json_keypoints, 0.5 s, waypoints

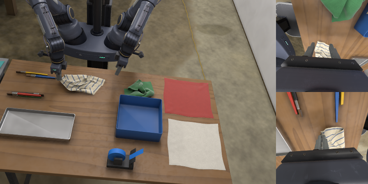R 483 -143 87, 1 0 -100, -100 6 -1, 2. L 407 168 122, 0 -25 -97, 100 0 0, 50. Base. Camera 1624 181 1248, -68 7 -73, -3 99 12
{"right": {"points": [482.4, -143.8, 206.6, 494.3, -143.9, 86.7, 472.0, -142.7, 86.5]}, "left": {"points": [406.6, 197.8, 237.8, 441.7, 167.8, 121.6, 371.6, 167.6, 121.6]}, "base": [0.0, 0.0, 0.000]}

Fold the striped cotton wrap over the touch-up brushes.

{"right": {"points": [476.3, -112.2, 292.4, 486.6, -101.9, 172.8, 466.6, -101.4, 172.8]}, "left": {"points": [419.6, 230.8, 247.2, 456.9, 172.1, 142.5, 381.8, 171.9, 142.7]}, "base": [0.0, 0.1, 0.000]}
